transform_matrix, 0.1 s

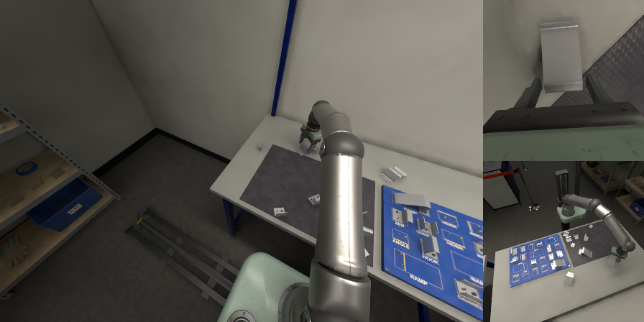R 714 175 36, -3 0 -100, -72 -70 2, 76. Base. Camera 0 186 661, 56 30 -77, 47 -88 0
matrix: 0.697 -0.716 -0.032 0.714 -0.716 -0.698 0.000 0.175 -0.022 0.023 -0.999 0.036; gripper: 0.076
base: 0.000 0.000 0.000

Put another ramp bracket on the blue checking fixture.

matrix: 0.697 -0.716 -0.032 0.714 -0.717 -0.697 -0.001 0.176 -0.022 0.023 -0.999 0.036; gripper: 0.046
